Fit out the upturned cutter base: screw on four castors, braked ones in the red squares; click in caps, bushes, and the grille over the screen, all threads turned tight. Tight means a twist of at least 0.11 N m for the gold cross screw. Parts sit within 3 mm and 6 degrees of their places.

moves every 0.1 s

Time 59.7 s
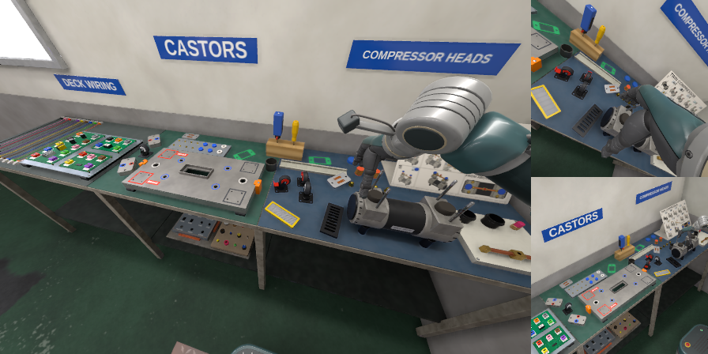C542 R559570333500600500526500597096t515488623i521606624m504606625r487607622l472604602e615555263 E515542

R499500499
hold
Ri501500500r500489501l500498501
Ri502500500m501500500r500458494l502476507
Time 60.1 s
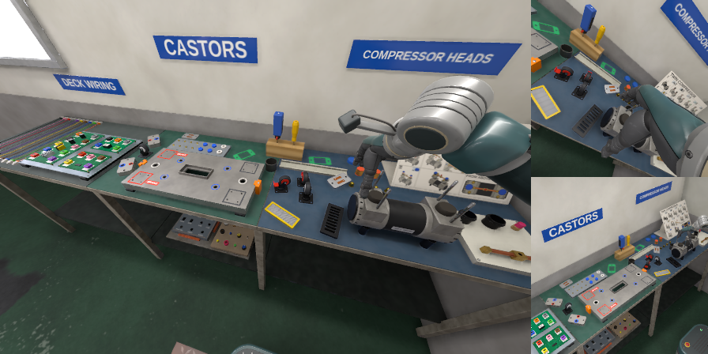C542 R559570332500600500526500597096t515488623i521606624m504606625r487604622l472604603e615555263 E515542

Ri502500500m502500500r502437467l506446496
Rm502500500r503451448l507440468
Rl505463455
R498501500l501490466
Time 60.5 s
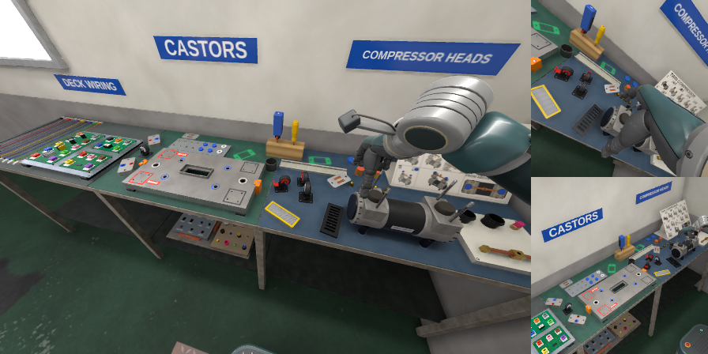C542 R559570333500600500526500597096t515488623i523606624m506606625r490540572l479537569e615555263 E515542

hold
Ri500498501r500501495l500501494
R499502499t500506501i500491501m500494500
R499503499t500511501i500486501m500488500
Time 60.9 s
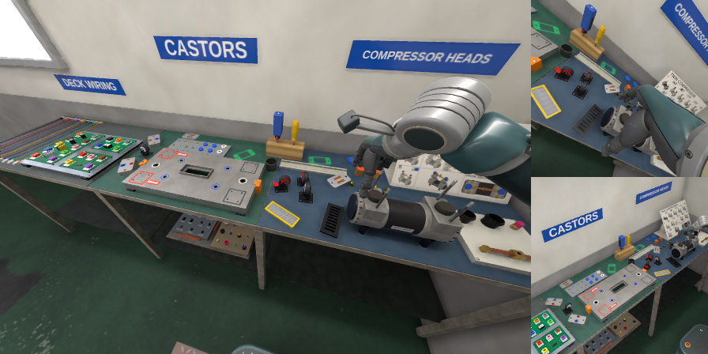C542 R559571333500600500526500597094t515492624i523598626m506603625r490540567l479539560e615555263 E515542

R499504499t500512501i501488500m500488500
R498505499t500513500i501490500m500488500
R498505498t500512500i500489500m500488500
R499504498t500513500i500489500m500488500
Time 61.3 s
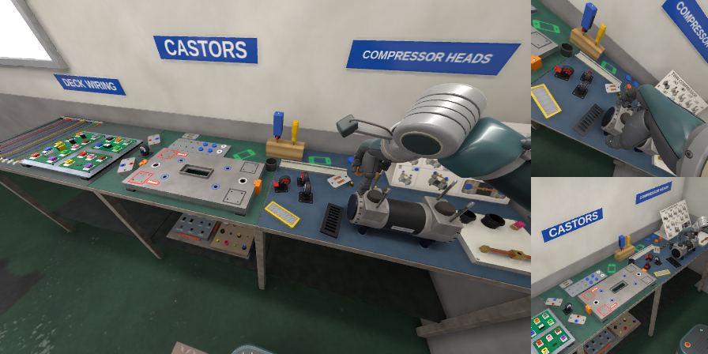C542 R559572333500600500526500597066t515506624i524585626m506588625r490540566l479539560e615556263 E515542

R499503499t500503500i500500499m500499500
Rt501517498i499493499m500493498r500500498l500501498
Rt500501500i500497500m500497500r499500500l500501500
Rt500501500m500495500r500500501
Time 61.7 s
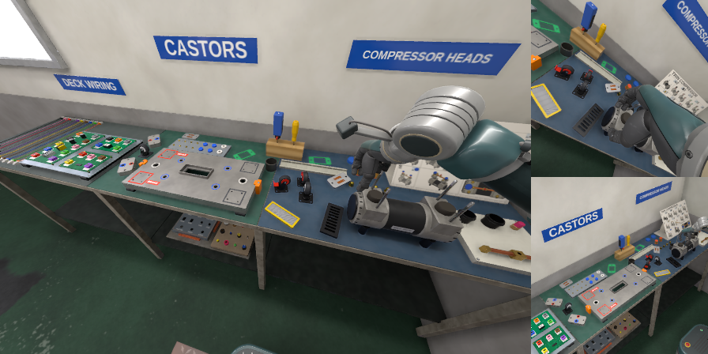C542 R559573333500600500526500597046t515517624i523577625m506580625r490540566l478539559e615556263 E515542

Rt501513498i500493499m500493499r500500499l501500500
Rt500499500i500501500m500499500r501500500l501499500
hold
R497500498t499492501r500500501
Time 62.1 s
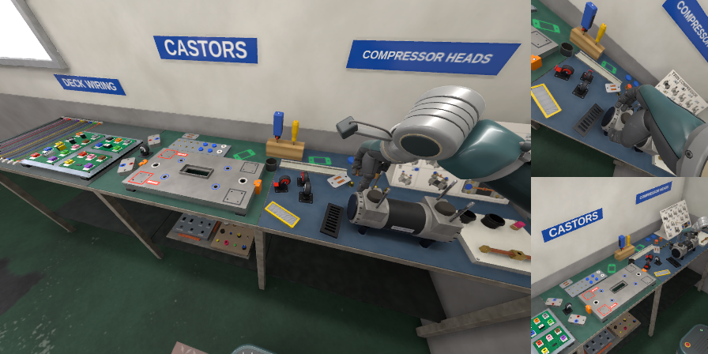C542 R559573333500600500526500597046t515517624i524578625m506578625r491540566l479539559e615556263 E515542

Ri500501500
hold
R499501499
hold
R499500499
R499497499e500496500
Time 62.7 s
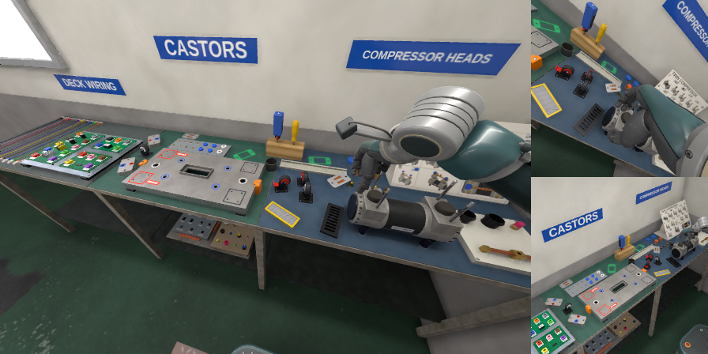C542 R558573332500600500526500597048t515515624i524578625m506578625r490540566l479539559e615556263 E515542

R499492499e500491500
R498486499e500485500
R498480499e500481501
R498475499e499477501
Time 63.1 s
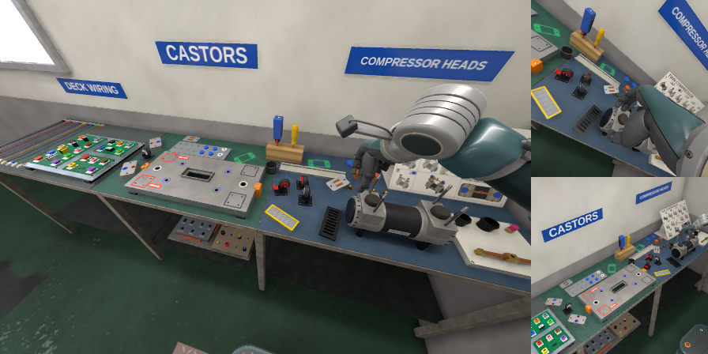C542 R558572332500600500526500597048t515515624i524578625m506578625r490540566l479539559e615557263 E515542

R499476499e500479501
R499478499e500479500
R499481500e501480500
R499480499e500479500
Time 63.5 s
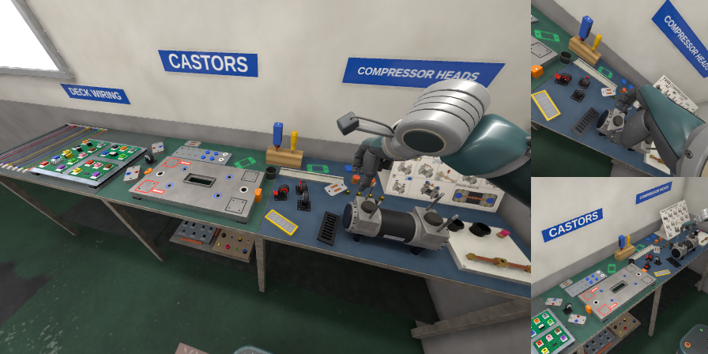C542 R558571332500600500526500597048t515515624i524578625m506578625r490540566l479539559e615556263 E515542

R498477499e500477500
R498480499e500478500
R498480499e500479500
R499481499e500481500
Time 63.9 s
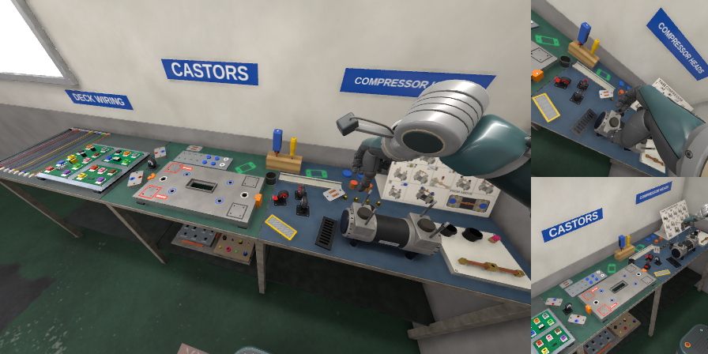C542 R558571332500600500526500597048t515515624i524578625m506578625r490540566l479539559e615556263 E515542

R499481499e500481500
R499482499e500482500
R499482499e500482500
R498482499e500482501
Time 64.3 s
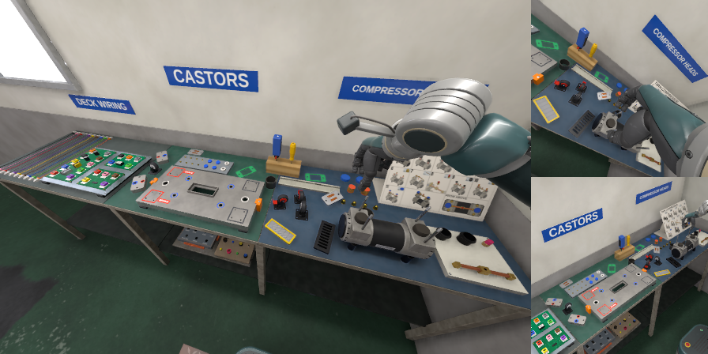C542 R558571332500600500526500597048t515515624i524578625m506578625r490540566l479539559e615556263 E515542

R498481499e500480500
R498480499e500479500
R499480499e500480500
R499480499e500480500
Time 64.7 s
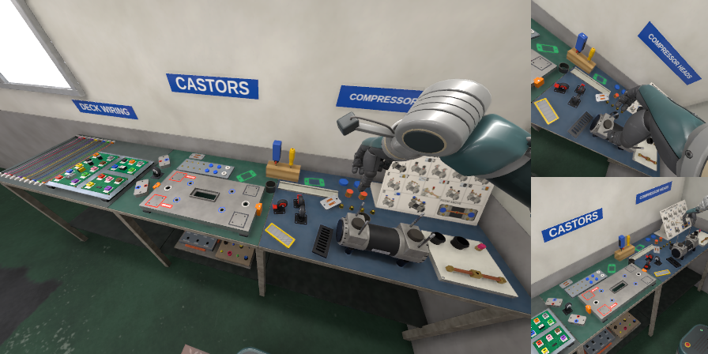C542 R558571332500600500526500597048t515515624i524578625m506578625r490540566l479539559e615556263 E515542

R498481499e500480500
R498485499e500482500
R498490499e501486499
hold
